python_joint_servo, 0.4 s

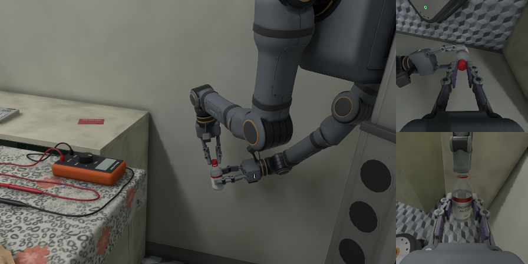R joints 12 -9 29 91 -57 37, 431 82 570, 34 90 -26, 94 -33 9, 39. L joints 2 -8 91 7 -94 151, 433 107 644, -1 -27 -96, 49 84 -24, 20. Torso joints 646. Camera -417 628 1102, 83 -44 -35, -44 -89 8
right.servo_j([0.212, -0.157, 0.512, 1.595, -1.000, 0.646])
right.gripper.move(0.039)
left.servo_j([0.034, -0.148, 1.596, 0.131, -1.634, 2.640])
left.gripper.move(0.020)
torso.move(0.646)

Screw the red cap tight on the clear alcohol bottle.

right.servo_j([0.212, -0.158, 0.512, 1.594, -1.000, 0.647])
right.gripper.move(0.030)
left.servo_j([0.032, -0.153, 1.594, 0.121, -1.628, 2.209])
left.gripper.move(0.010)
